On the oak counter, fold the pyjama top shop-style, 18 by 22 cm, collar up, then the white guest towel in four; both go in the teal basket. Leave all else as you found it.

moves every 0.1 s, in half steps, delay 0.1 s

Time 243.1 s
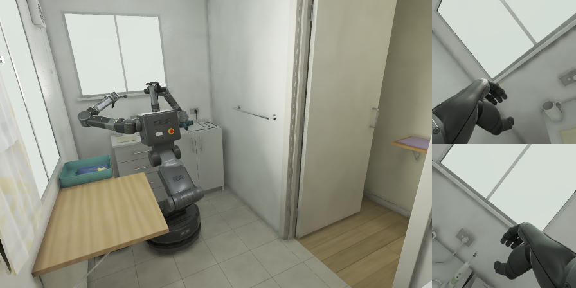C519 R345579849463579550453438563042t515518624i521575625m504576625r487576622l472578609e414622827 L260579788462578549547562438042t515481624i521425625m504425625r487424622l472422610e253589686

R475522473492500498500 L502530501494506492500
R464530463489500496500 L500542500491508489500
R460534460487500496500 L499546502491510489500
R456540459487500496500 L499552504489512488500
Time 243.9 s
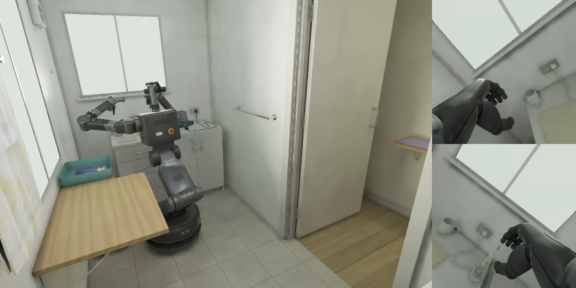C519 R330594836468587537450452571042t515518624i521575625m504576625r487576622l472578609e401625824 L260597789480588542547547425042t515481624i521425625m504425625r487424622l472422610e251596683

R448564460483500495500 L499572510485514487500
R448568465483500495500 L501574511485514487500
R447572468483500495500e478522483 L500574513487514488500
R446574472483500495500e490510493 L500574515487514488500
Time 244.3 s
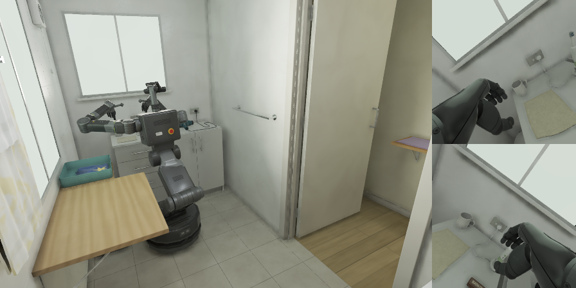C519 R319608828472592525448463577042t515518624i521575625m504576625r487576622l472578609e392631819 L260613791493594534543534416042t515481624i521425625m504425625r487424622l472422610e251600682

R449574475483502495500e496502499 L500574515487514489500
R451576476483502495500e496500499 L499574516487512489500
R454576479485500495500e497500497 L499572516488512492500
R456578480485500495500e496500499 L496570518490512493500
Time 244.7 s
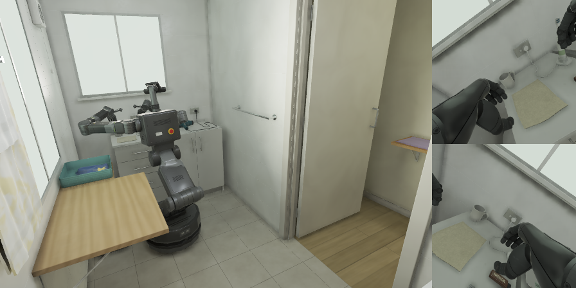C519 R308624822476596514447475581042t515518624i521575625m504576625r487576622l472578609e391632818 L259629794504597525536522410042t515481624i521425625m504425625r487424622l472422610e251605684

R460578481486500498500e496498499 L498568518490512493500
R464574482486502498500e492500498 L496566518490512493500
R467570485489502496500e488510490 L498560518491510495500
R471566486489500496500 L497556516491508495500
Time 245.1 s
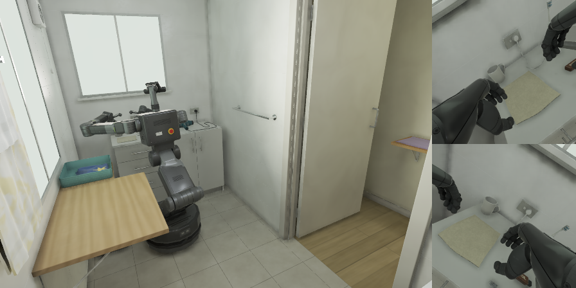C519 R298641818479598504447485584042t515518624i521575625m504576625r487576622l472578609e390632818 L258644798511598517529513405042t515481624i521425625m504425625r487424622l472422610e251610689

R474560490490500497500 L497548516493508496500
R478556489490500497500 L498544514494508498500
R482546490492500498500 L500536513496506499500
R491528495 L500522506498504499500
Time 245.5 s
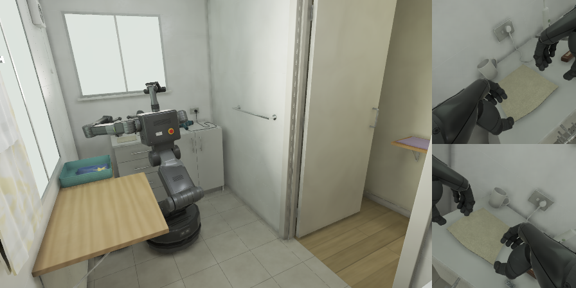C519 R292654815482598497447493585042t515518624i521575625m504576625r487576622l472578609e386637814 L258655801515598510523507403042t515481624i521425625m504425625r487424622l472422610e252614694

hold
L504496501500500500500
hold
hold
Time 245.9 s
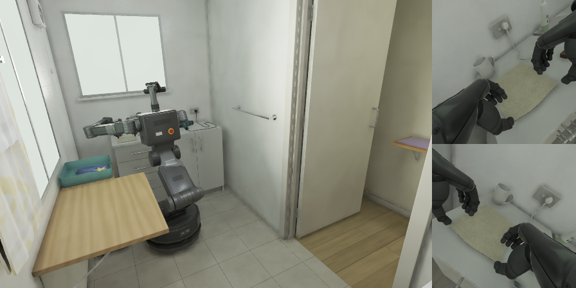C519 R291658814483598495447495585042t515518624i521575625m504576625r487576622l472578609e386639813 L257658802516598509522506403042t515481624i521425625m504425625r487424622l472422610e252615695

L501498498
hold
R502496501
hold
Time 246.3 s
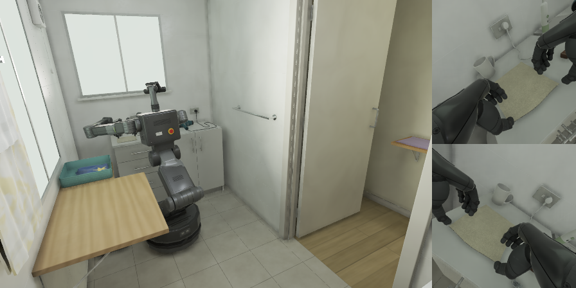C519 R291658814483598495447495585042t515518624i521575625m504576625r487576622l472578609e386639813 L257658802516598509522505403042t515481624i521425625m504425625r487424622l472422610e252615695

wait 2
R501506503t500505500i500495500m500495500r500495500l500496500 L504506501t500495500i500504500m500505500r500505500l500503500
R501516504 L504514501
R498524506t500505500m500495500l500496500 L505522504i500504500m500505500l500503500
R498526506t501507499i500497500m500499500l500498500 L505526504t501497500i500501500m500501500r500502500l500503500
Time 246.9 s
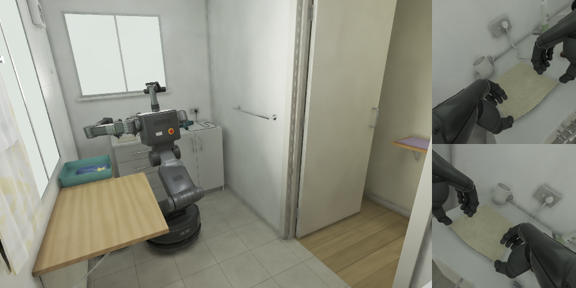C519 R291660815483598495447495585035t515522624i521571625m504572625r487572622l472575609e386639812 L257660802516598509522505403035t515478624i521428625m504428625r487428622l472424610e252616696

R498528506t500501500i500499500m500499500 L505528504t501491498i500504499m500502499
R498528506499502502500 L503528503t500499500i499500500m500501500e502506507
R498524506i500501500 L503522503t500502500i500501500
R499520504 L503518503m500499501
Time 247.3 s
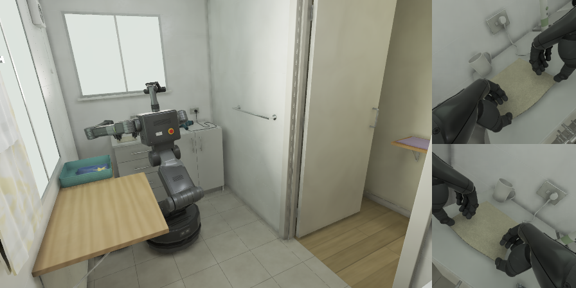C519 R290666816483598495448495585030t515525624i521569625m504570625r487571622l472573609e387642811 L258666803516598509522505403026t515472623i521431625m504431625r487430622l472427610e253618696

R502512501 L504510501m500499500
hold
hold
R502498501
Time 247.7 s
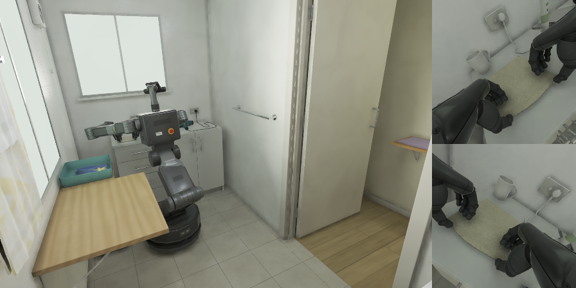C519 R289669817482598495448495585031t515524624i521570625m504570625r487571622l472573609e387644811 L258669804516598509522505403031t515476624i521431625m504430625r487430622l472427610e253619697

hold
L502500501
R503500499 L502502501
R501502498 L504502499
R501502498 L504502499
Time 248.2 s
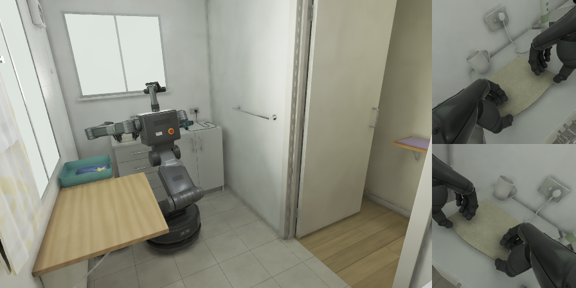C519 R289669817482598495448495585031t515524624i521570625m504570625r487571622l472573609e387644811 L258669804516598509522505403031t515476624i521431625m504430625r487430622l472427610e253619697

R503502499 L504504499
R502504501 L504504499
R502504501 L504504501
R503502499 L504502501
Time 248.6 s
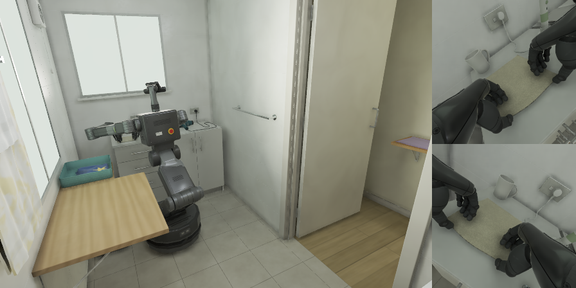C519 R289670817482598495448495585031t515524624i521570625m504570625r487571622l472573609e387644810 L258671804516598509522505403031t515476624i521431625m504430625r487430622l472427610e253620697

R503502499t500502500i500499500r500497500l500497500 L503502499i500499500r500502500l500503500
R501504498t501508498i499496499m500498499 Lt500493499i500502500m500502500
Rt501515496i499492498m500496499 Lt501485497i499507499m500504499r500502500
R502504501t502519495i499491498m501495499 Lt502476493i499512497m500507498
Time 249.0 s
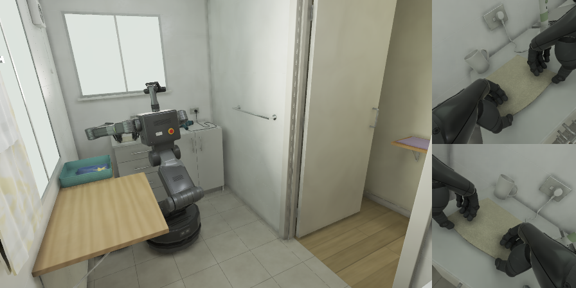C519 R289671817482598495448495585028t515526624i521568625m504570625r487569622l472571609e387644810 L258671804516598509522506403029t515475624i521430625m504430625r487431622l472429610e253620697

Rt501512497i500494499 L502500501t501485496i500508498
Rt500504500m500497500 L502500501t499512503i501495501m500499501
R503504499i500498500m500497500r500498500l500497500 L502502501t498516506i501492503r500502500l500503500
Lt499508503i500497502m500499501
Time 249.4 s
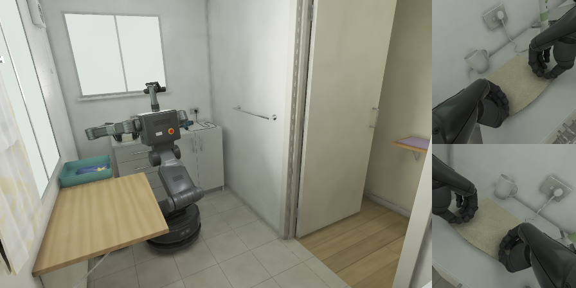C519 R289671817482598495448494585005t517543620i520560623m504565624r488567621l472570609e387645810 L258671804516598509522506403006t516458620i521439623m504436624r488432621l472430610e253620697

Rt500504499i500496500m500496500r500496500l501495500 L503502499t501491498i499505499m500501500r500505500l500505500
Rt501507498i500495499m500496500 L503504499t502480493i499512497m500505499
Rt500505498l500498500 Lt503477491i500513496m500507498
Rt499487504i501506502m500501501r500497500 L503504497498500499500t501486494i500508497r500501500
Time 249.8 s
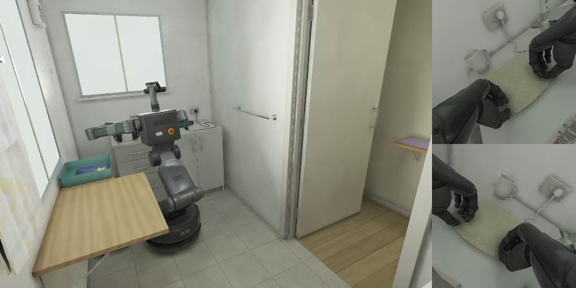C519 R288671817482598496448494585000t516545620i520556623m504561624r488565621l473565609e387644810 L258671804516598510522506403005t516458621i520440624m504436624r488436621l472435610e253620697

Rt499488504m500503501r500495500l500497500 Lt501494497i500506498m500503499r500503500l500502500
Rt499495502i500502501m500501501 Lt501494497i499507498m500502500
Rt501508498i500495499m500499500 Lt501494498m500502500
R503506499t502516494i499491497m500497499 L503504499t501495498
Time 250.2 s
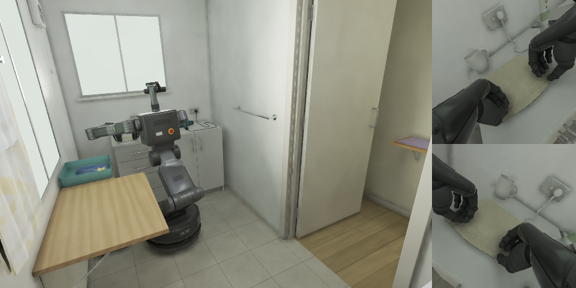C519 R288671817482598496448494585011t515535623i521561625m504560624r488562621l472562609e387644810 L258671804515598509522506403000t516451618i521442623m504442623r488437621l472437610e253620697

Rm500497499 Lt501498500i500505499m500500501
R503504497t500506498 Lt500505503i500501500m500498502
Rt501508497i500495498m500498499r500497501l500498500 Lt499511504i501498501m500497502r500504500l500503500
Rt502515493i500490496m500496499 Lt499508503m500498501
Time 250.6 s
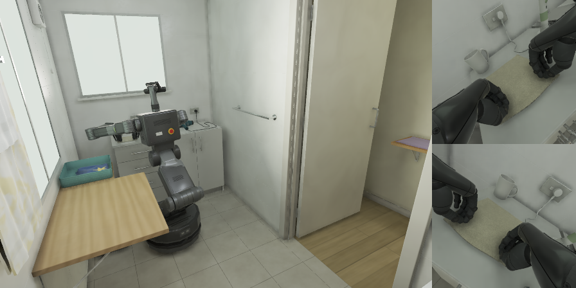C519 R288671817482598496448494585000t516546620i520556624m504558623r488560621l473562609e387644810 L258671804515598509522506403000t516453620i521442624m504442624r488438621l472437610e253620698

R503504499498500499500t502515493r500497500 Lt500501501i500501500m500499501
Rt502511495i499491497m500498500 Lt501490497i499506498m500502500
Rt501502499i500495499m500501501 L503506497t502483493i499510497m500504499
Rt500494502i500499500m500502501
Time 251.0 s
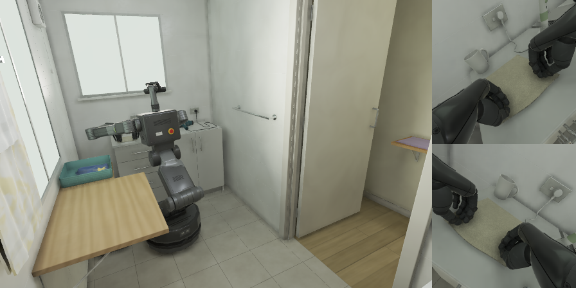C519 R288671817482598496448494585000t516549619i521556624m504555623r488559622l473560609e387644810 L258671804515598509522506403000t516457622i521443624m504442624r488441621l472440610e253620698

Rt499490503i500501501m500503502 L503504497t501494498i500505499m500501500
Lt500503501i500501500m500498501
Rt500499501i500499500m500500501r500495500l500496500 Lt500507502i500499500r500505500l500504500
Rt502513495i500492497m500497499 Li500499500m500498501
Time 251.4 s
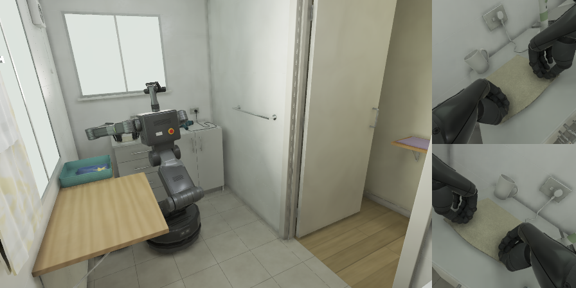C519 R288671817482598496448494585002t515540622i521557625m504557624r488558621l473560609e387644810 L258671804515598509522506403000t515454621i521444625m504445624r488441621l472440610e253620698

Rt504524489i499487494m500494497 Lt501498500i500502500m500500501r500505500
Rt503523488i499487494m500494497 Lt502484494i500509497m500503499
Rt502512495i499492497m500498499 Lt504474487i499515494m500506497
Rt502502499i500496499m500501501 Lt503480490i499512495m500505498l501501500
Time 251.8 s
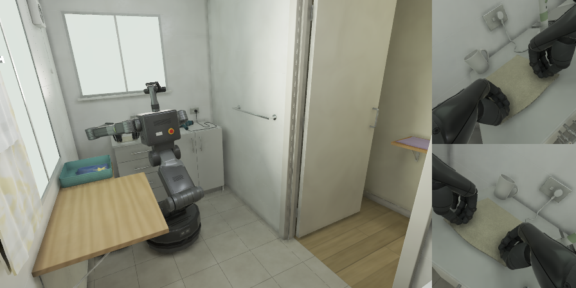C519 R288671817482598496448494585000t515549619i521555624m504554623r488555621l472556609e387644810 L258671804515598509522506403000t515455622i521445624m504445624r488446621l472444610e253620698

Rt501494502i500500501m500502501r500498500l500499500 Lt502491496i500507497m500501500
Rt500491503i500501501m500502502 Lt501501500i500503499m500499501
Rm500502501l500499500 L503506497t500508502i500499500m500497501r500502501
Rt501501500i500498499m500500501 Li500499501
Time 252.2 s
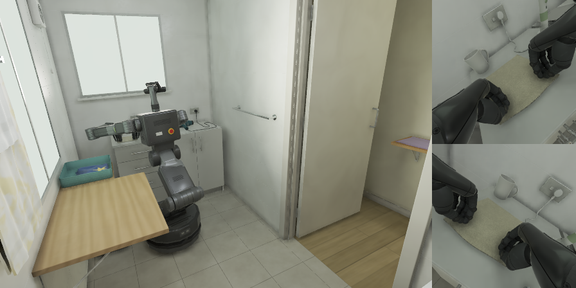C519 R288671817482598496448494585000t515544621i521556625m504556624r488554621l472555609e387644810 L258671804515598509522506403000t515452621i521444625m504446624r488446621l473445610e253620698

Rt502515494i500491497m500497499 Lr500501500
Rt504526487i499486493m500494497 L503506497t502491497i500506498m501503499
Lt503479491i499512495m501506498r500501500
Rt502512494i499491496m500498499 Lt504475487i499514493m501507497
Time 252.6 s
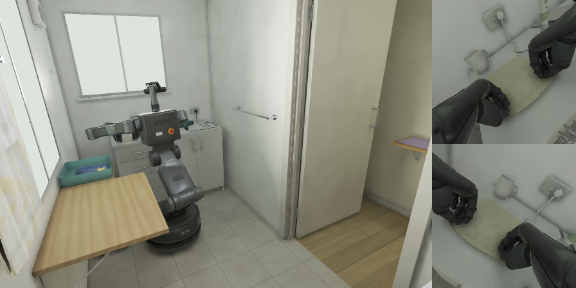C519 R288671817482598496448494585000t515548620i522554625m504554624r488553621l472555609e387644810 L258671804515598509521506403000t515457622i521444625m504444624r487447621l473445610e253620698

Rt501502499i500496499m501500500 Lt502486493i499509496m500503499
Rt501493502i500500501m500502501 Lt501496498i499504498m500501500
Rt500490503i500502501m500503501l500499500 Lt500505502i499500500m499498501
Rm500502501 Lt500509503i500498501m500498501
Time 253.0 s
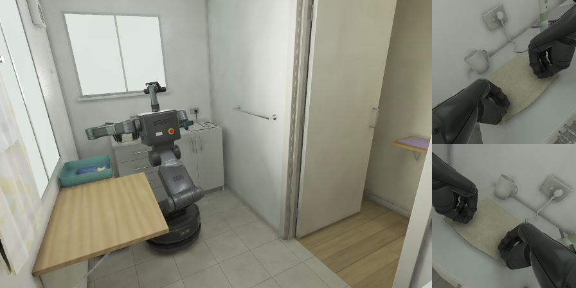C519 R288671817482598496448494585000t515547620i522556625m504554624r488553621l472555609e387644810 L258671804515598509521506403000t515451620i521444625m504446624r487447622l473445610e253620698

Rt500501500i500498499m500500501 Lt500507502
Rt502516494i499491496m500497499
Rt504526487i499485493m500494497 Lt501490496i500506498m500502499
R503506497r500499500 Lt503478490i499513495m500505498
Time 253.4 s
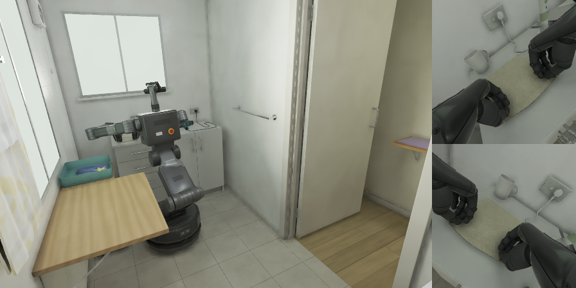C519 R288671817482598496448494585000t515545621i521554624m504555624r488553621l472554609e387644810 L258671804515598509522506403000t514459622i521442625m504445624r487447622l473445610e253620698

Rt503512494i499492497m500497499 Lt504475488i499514494m500506497
Rt501501499i498497499m501500500 Lt503483491i499511495m500504498
R503504497t500493502i499501501m500502501 Lt502493496i499507497m500502499
Rt500490503i500502501m500503501 Lt501502500i499502499m500499500l500501500
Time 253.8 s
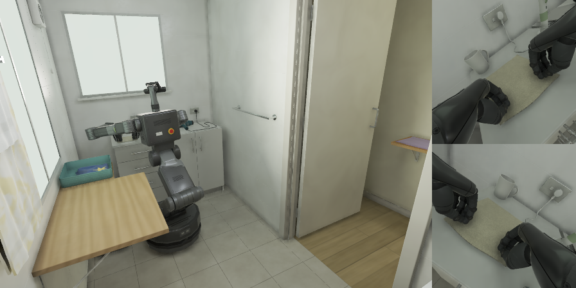C519 R288671817482598496448494585000t515549619i522554624m504554624r488553621l472554609e387644810 L258671804515598509521506403000t515450619i522445625m504446624r487447622l473445610e253620698

Ri500502501 L503504497t500510503i499498501m500497501
Rt501500500i499499499m500500501 Li500498501m500498501
Rt502515494i499491496m500497499 Lt500506502
Rt504526488i499486494m500494498 Lt501491497i500505498m500502499
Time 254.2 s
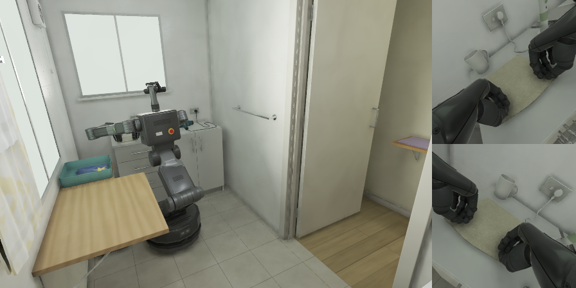C519 R288671817482598496448494585000t515541622i522556625m504555624r488552621l472554609e387644810 L258671804515598509522506403000t515457621i522443625m504444624r487447622l473446610e253620698

Rm500494497 Lt503478491i499512495m500505498
Rt502512495i499492497m500498499 Lt504475488i499514494m501507497
Rt501501499i498496499m501500500 Lt503483491i499511495m501505498
Rt500493502i498500500m501502501 Lt502494496i498506497m500502499
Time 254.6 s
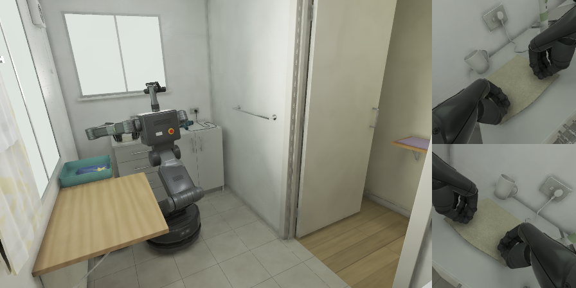C519 R288671817482598496448494585000t515551619i523554624m504553623r488552621l472554609e387644810 L258671804515598509522506403000t515450619i523445624m504446624r487447622l473446610e253620698

R503506499t499490503i499501501m500503501 L503506497t500502500i498501499m500499500
Ri500501501 Lt499510503i499497501m500497501
Rt500495502
R503504499t502509497i499494498m500499500 Lm500499501
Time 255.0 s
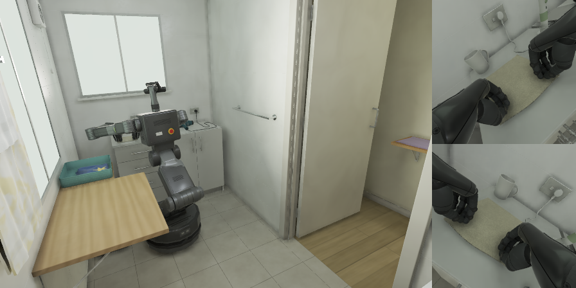C519 R288671817482598496448494585000t514542622i522556626m504554624r488552621l472554609e387644810 L258671804515598509522506403000t514453620i522444625m504445624r487447622l473446610e253620698

Rt503522490i499488494m500496498 Lt502492497i499506498m500503499
Rt504525488i499486493m500494498 Lt503479490i499512495m500506497
Rt503517491i499489495m500496498r500500501 Lt504475488i499514494m500507497
Rt502506497i498494498m501498500 L501504496t503483492i499511496m500504498
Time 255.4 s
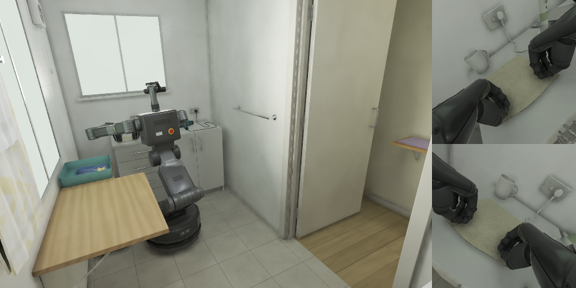C519 R288671817482598496448494585000t515550619i523553624m504553623r488551621l472554609e386644810 L258671804515598509522506403000t515453620i522446624m504446624r487448621l473446610e253620698

Rt500497501i498499500m501501501 Lt502493497i499506498m500502499
R503506497t500490503i499502501m500503501 Lt501502501i499501500m500500501
Ri500502501 Lt500510503i499497501m500497501
R503504497 L503506497m500498501
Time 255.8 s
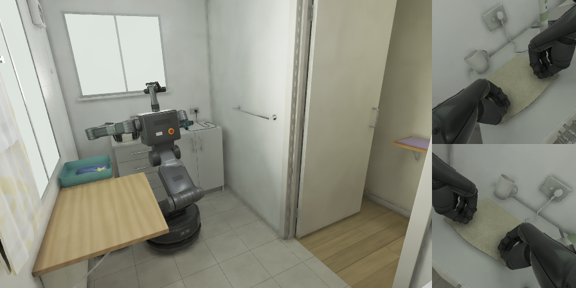C519 R288671817482598496448494585000t515547620i522555625m504553624r488551621l472554609e386644810 L258671804515598509521506402000t515451620i522445625m504446624r487448622l473446610e253620698

Rt500502500i499497499m500499500 Lt500506502
Rt502516494i499490496m500496499 Lt501491497i500506498m500502499
Rt504526488i498485493m501493497 Lt503478491i499513495m500505498
Rt503520491i499489495m501495498 Lt504475487i499514493m500506497
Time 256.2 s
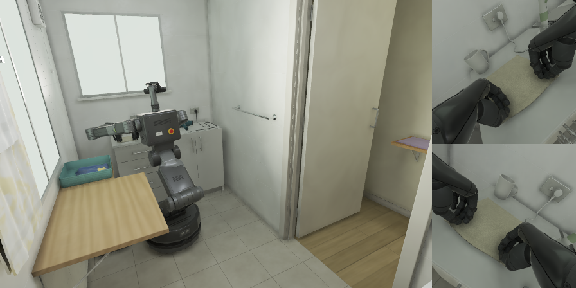C519 R288671817482598496448494585000t515545621i522554625m504554624r488552621l472554609e386644810 L258671804515598509522506403000t515457622i522444625m504445624r487448622l473446610e253620698

Rt502508496i499494497m500498499 L501504496t503483491i499511495
Rt501499500i500498499m500501500 Lt502493496i499506497m501502499
Rt500491502i500502501m500502501r500499500l500499500 Lt500503501i499501500m501499501
Rm500502501 L503506497t499510503i499497501m500497501
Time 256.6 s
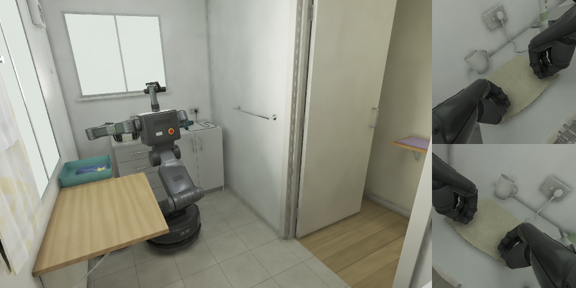C519 R288671817482598496448494585000t514548620i522555625m504554624r488552621l472554609e386644810 L258671804515598509521506402000t515449619i523445624m504447623r487448622l473446610e253620698

hold
Rt500503500i499497499m500499500
R503506499t502516494i499490496m500497498 Lt502492497i499506498m500502499
Rt504526487i498485493m500494497 Lt503479491i499512495m501505498
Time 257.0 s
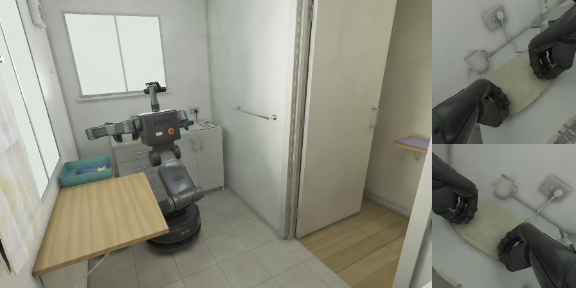C519 R288671817482598496448494585000t514542622i522556626m504554624r488551621l472553609e386644810 L258671804515598509522506403000t514458622i522443625m504444624r487448622l473446610e253620698

Rt503520490i499488495 Lt504475488i499514494m501507497
Rt502509496i499493497m500498499 Lt503483492i499510496m500504498
Rt501499500i499498499m500500501 Lt502494497i498505498m500502499
R503504497t500495501i499501500m500501501 L503504497t501499499i499503499m500501500
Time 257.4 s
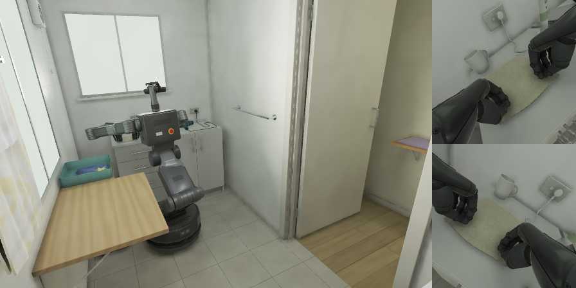C519 R288671817482598496448494585000t514549620i523553625m504553623r488550621l472553609e386644810 L258671804515598509522506403000t515449619i523446624m504446624r487448622l473446610e253620698

R503500497t500492502i500502501m500503501r500503501l500503500 L503500497t500504501i500501500m500499501r500498500l499497500
R503494497t500490503i501504501m500504501r500506501l500506500 L501494496t500511502i500497501m500497501r500496500l500495500
R505488497t500484503i500510501m500508501r499512500l500511500 L501486496t499520504i500490502m500492501r499488501l500489500
R504480499t500491502i499506501m500505501r500508500l500506500 L503478499t500514503i499494501m500495501r500493500l500494500
